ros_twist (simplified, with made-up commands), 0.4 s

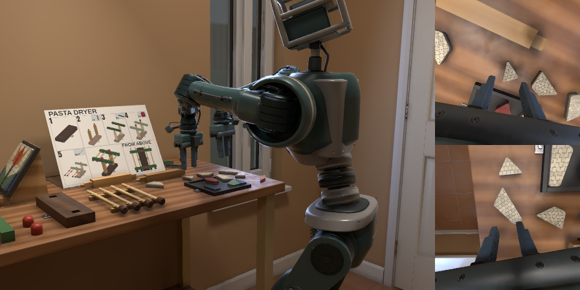R 471 -255 78, -11 2 -99, 14 99 0, 31. L 521 -76 60, -1 0 -100, -16 -99 0, 43. Base. Camera -357 1195 405, 50 -85 -17, -86 -51 0

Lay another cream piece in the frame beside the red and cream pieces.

right_twist: {linear: {x: 0.104, y: -0.129, z: 0.009}, angular: {x: -0.02, y: -0.17, z: 0.60}}
right_gripper: {position: 0.031}
left_twist: {linear: {x: 0.001, y: -0.015, z: -0.022}, angular: {x: 0.00, y: 0.00, z: 0.00}}
left_gripper: {position: 0.043}
cmd_vel: {linear: {x: 0.000, y: 0.000}, angular: {z: 0.000}}
